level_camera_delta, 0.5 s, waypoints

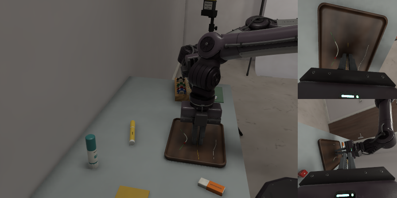R 174 329 775, 9 19 -98, -16 -97 -21, 4. L 149 445 618, 0 100 0, 99 0 -13, 8. Camera 462, 0 44 90, 100 0 0

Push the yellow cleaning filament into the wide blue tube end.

R500500500500500500501 L500502500500500500499
